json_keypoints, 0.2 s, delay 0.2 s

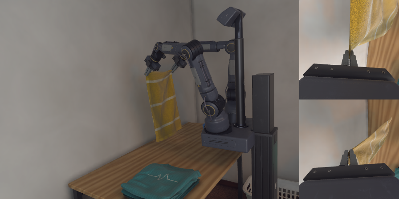R 515 -111 1342, 69 7 -72, -72 11 -68, 5. L 552 168 1340, 68 -10 -73, -72 11 -69, 3. Base. Camera -465 1455 1404, 61 -78 -15, -79 -61 -8
{"right": {"points": [432.2, -119.6, 1428.0, 524.5, -112.0, 1350.6, 506.1, -109.2, 1333.2]}, "left": {"points": [470.7, 179.9, 1427.1, 544.0, 169.1, 1332.0, 560.4, 166.7, 1347.6]}, "base": [0.0, 0.0, 0.000]}

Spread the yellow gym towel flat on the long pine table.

{"right": {"points": [484.1, -126.0, 1422.0, 579.4, -112.7, 1349.0, 560.4, -110.9, 1329.7]}, "left": {"points": [496.9, 174.6, 1420.7, 575.3, 168.7, 1329.5, 589.7, 167.4, 1344.3]}, "base": [0.0, 0.2, 0.000]}
